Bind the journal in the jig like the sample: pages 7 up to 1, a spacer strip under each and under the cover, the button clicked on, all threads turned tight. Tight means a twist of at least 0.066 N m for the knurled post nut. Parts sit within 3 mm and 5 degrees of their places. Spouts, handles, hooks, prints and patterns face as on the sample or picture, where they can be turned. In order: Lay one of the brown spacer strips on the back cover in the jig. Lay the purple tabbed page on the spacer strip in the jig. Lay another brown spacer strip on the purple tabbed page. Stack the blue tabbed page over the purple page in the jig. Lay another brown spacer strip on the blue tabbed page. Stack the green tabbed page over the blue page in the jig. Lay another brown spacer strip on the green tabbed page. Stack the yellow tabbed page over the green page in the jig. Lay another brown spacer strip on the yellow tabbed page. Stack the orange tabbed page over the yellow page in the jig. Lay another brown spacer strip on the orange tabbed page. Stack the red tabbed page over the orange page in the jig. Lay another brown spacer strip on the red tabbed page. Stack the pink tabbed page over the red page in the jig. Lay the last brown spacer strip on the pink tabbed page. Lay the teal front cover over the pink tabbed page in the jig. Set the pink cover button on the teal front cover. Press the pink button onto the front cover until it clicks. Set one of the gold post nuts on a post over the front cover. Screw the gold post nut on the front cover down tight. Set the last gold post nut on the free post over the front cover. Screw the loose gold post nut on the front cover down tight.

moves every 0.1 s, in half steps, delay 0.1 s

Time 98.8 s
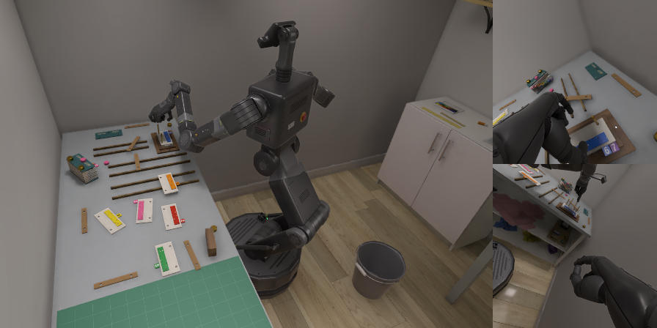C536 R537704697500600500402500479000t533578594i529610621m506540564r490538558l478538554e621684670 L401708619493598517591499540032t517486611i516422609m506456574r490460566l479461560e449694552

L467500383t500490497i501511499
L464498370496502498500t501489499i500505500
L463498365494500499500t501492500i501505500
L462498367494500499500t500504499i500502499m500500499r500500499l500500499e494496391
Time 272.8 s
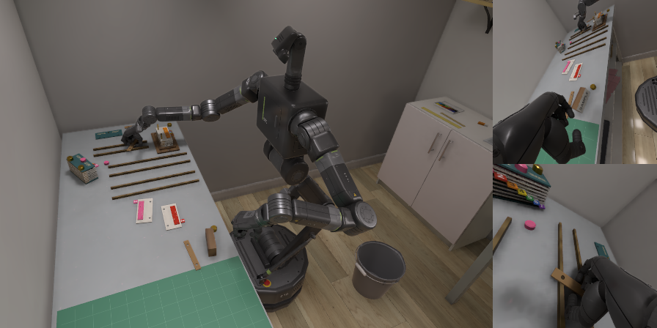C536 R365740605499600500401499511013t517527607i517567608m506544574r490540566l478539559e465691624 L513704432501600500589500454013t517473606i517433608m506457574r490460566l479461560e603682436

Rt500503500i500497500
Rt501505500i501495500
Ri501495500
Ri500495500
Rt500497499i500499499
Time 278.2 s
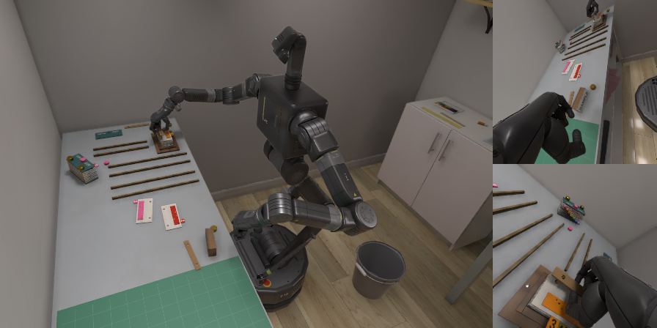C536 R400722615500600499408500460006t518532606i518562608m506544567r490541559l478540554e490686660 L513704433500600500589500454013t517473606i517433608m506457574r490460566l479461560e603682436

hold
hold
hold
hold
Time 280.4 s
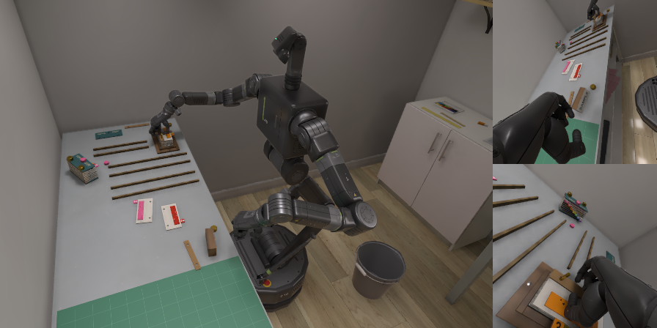C536 R400727615500600499408500460012t518528605i518566608m506544567r490541559l478540554e491688659 L513704433500600500589500454013t517473606i517433608m506457574r490460566l479461560e603682436

Rt500497502
hold
R502498501t500496502
R502492501
R499476502
R499456502t500499500
R499442497t500502500i500501500m500500504r500500502l500500502
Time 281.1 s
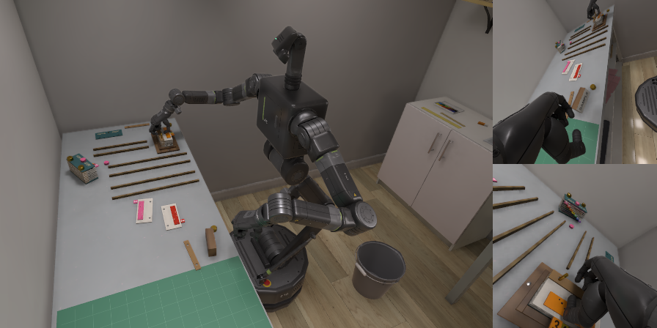C536 R400723615500600499408500460016t518524607i518566608m506544567r490541559l478540554e490686660 L513704433500600500589500454013t517473606i517433608m506457574r490460566l479461560e603682436

R502444490t500503500m500500505
R505458476t499496500i499507500m500500505
R513478455t497489501i498512499m500500504r500500502l500500502
R519494427t497486505i498514505
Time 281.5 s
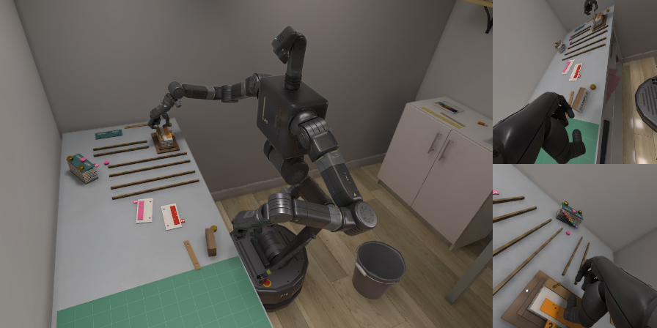C536 R401714610500600499408499460022t517521607i517572608m506543573r490541562l478540556e488684660 L513704433500600500589500454013t517473606i517433608m506457574r490460566l479461560e603682436

R528500400r500500502l500500502
R534500383499502502500i499505504r500500502
R536498373
R537498371r500500502
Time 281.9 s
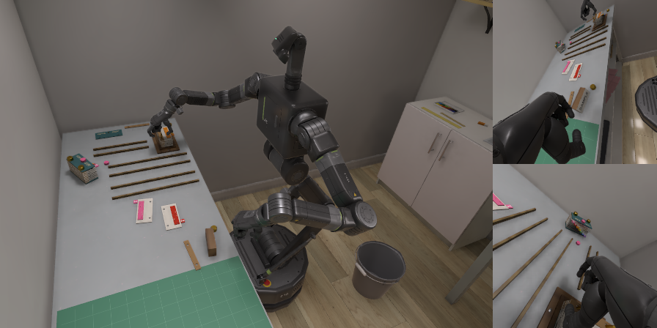C536 R408715588499600499408499461037t515511612i515582613m506543574r490541564l478540558e483691651 L513704433501600500589500454013t517473606i517433608m506457574r490460566l479461560e603682435

R537498371500502500500r500499502l501499501
R539500368
R538498370
R536498373499502502500
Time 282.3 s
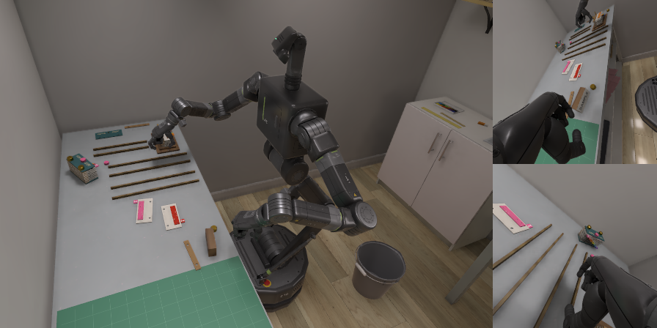C536 R415714562499600499408499462037t515511612i515582613m506543574r490540566l479539559e476698633 L513704432501600500589500454013t517473606i517433608m506457574r490460566l479461560e603682435

R538498370
R538498370
R537498371
R536500373499502502500
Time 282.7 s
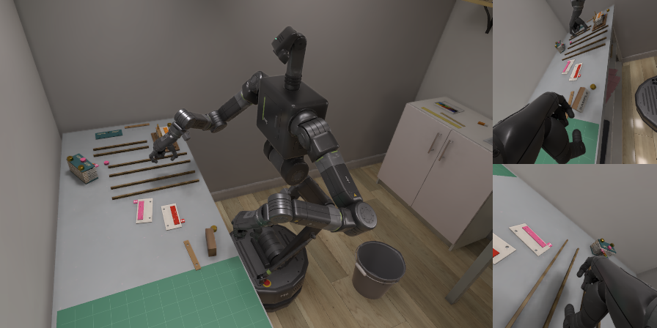C536 R423714535498600499407498463037t515511612i515582613m506543574r490540566l479539559e472702610 L513704432501600500589500454013t517473606i517433608m506457574r490460566l479461560e603682435

R537500371
R539506372e491484398
R537516376500502500500e494478406
R534530388e508486413
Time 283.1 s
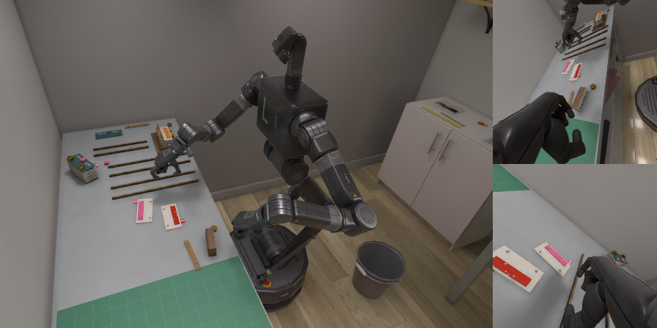C536 R430716509497600499407497464037t515511612i515582613m506543574r490540566l479539559e471700589 L513704432501600500589500454013t517473606i517433608m506457574r490460566l479461560e603682435

R529544401497502501500e523498424
R522546426
R513538453
R509528477
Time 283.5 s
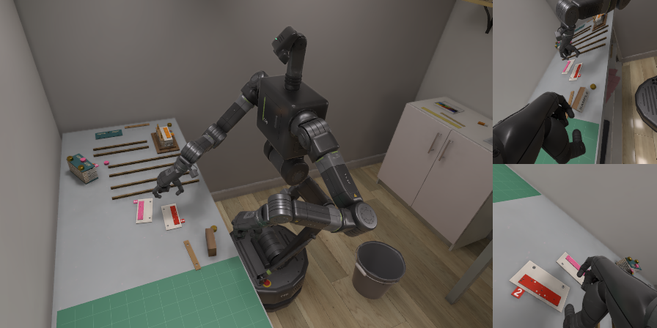C536 R435724492497600499406497465037t515511612i515582613m506543574r490540566l479539559e475700577 L513704432500600500589500454013t517473606i517433608m506457574r490460566l479461560e603682435

R503520493
R500512500
R499506502
R499502502
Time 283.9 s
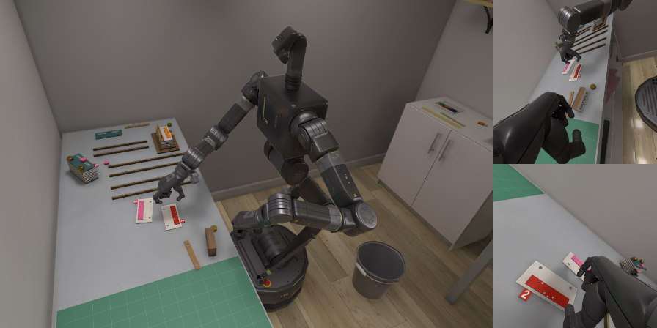C536 R435727491497600498406496465037t515511612i515582613m506543574r490540566l479539559e476700576 L513704432500600500589500454013t517473606i517433608m506457574r490460566l479461560e603682435

hold
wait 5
R501500503
R500498504
R500498504
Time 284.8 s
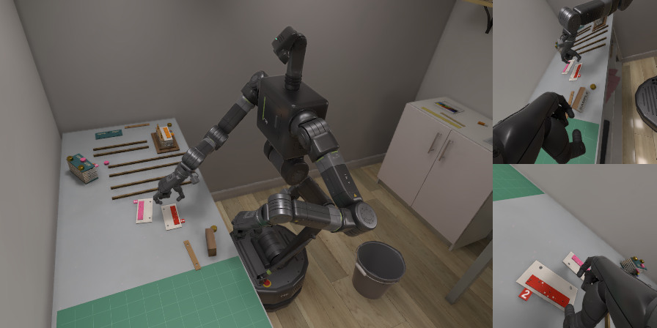C536 R435728491497600498406496465037t515511612i515582613m506543574r490540566l479539559e476701576 L513704432500600500589500454013t517473606i517433608m506457574r490460566l479461560e603682436

hold
hold
R503498495t500498504i500503505
R508500484
R514500467e497482470
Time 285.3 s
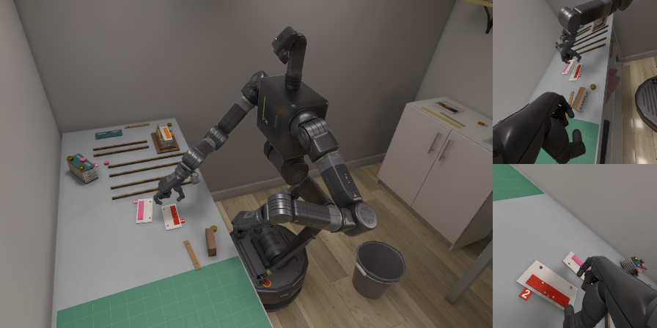C536 R436728490497600498406496465040t514510615i515585617m506543574r490540566l479539559e477700575 L513704432500600500589500454013t517473606i517433608m506457574r490460566l479461560e603682436

R516504457502500501500t500499502e490472464
R514512458e489472468
R511524468e489478477
R506534483e489484490
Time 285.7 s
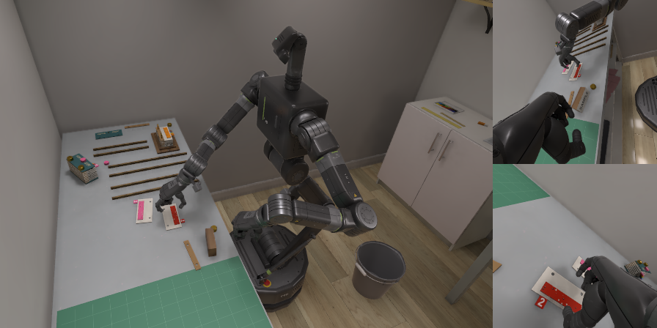C536 R439731482496600499406496465041t515509617i515585618m506543574r490540566l479539559e474695569 L513704432501600500589500455013t517473606i517433608m506457574r490460566l479461560e603682436

R504542497e488488501
R501542503e488490506
R498536504e489490504
R499522502e491490500
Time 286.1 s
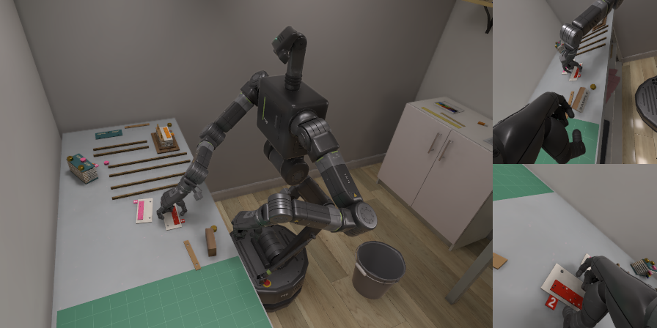C536 R439738481496600499407496465041t514508617i515585618m506543574r490540566l479539559e472693570 L513704432500600500589500454013t517473606i517433608m506457574r490460566l479461560e603682435

R498518504t501500500e493492501
Rt501506493i500495493e497498501
Rt502505493
Rt502503498i500499500
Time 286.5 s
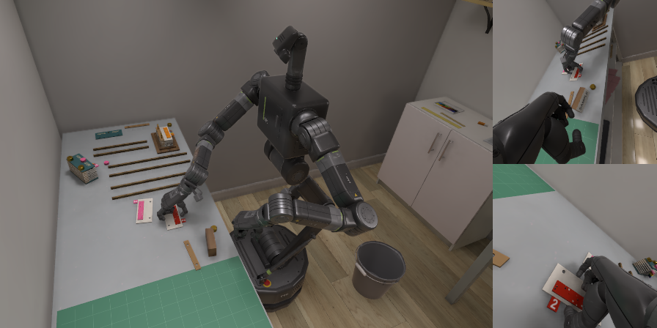C536 R439740481497600499406497465035t514512611i515581612m506543574r490540566l479539559e471692570 L513704432500600500589500455013t517473606i517433608m506457574r490460566l479461560e603682436

Rt501503502i501497502m500500498r500500498l500500499
Rt501504503i501496502m500500497r500500497l500500497
Rt501505500i501495499m500500497
R498504504t500505500m500500497r500500497l501500497
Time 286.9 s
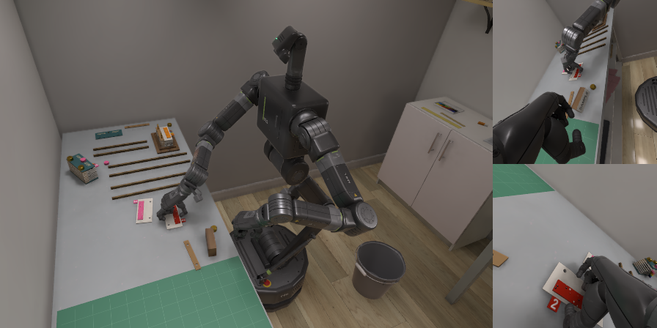C536 R439740481497600499406496465035t515513612i515581614m506544571r490540563l479539557e471692570 L513704432500600500589500454013t517473606i517433608m506457574r490460566l479461560e603682436

R498500504m500500497r500500497e496496500
R498490504m500500497l501501498e487486500
R501476503m500500497r500500497l500501498e482478500
R501464503m500500497e485480499
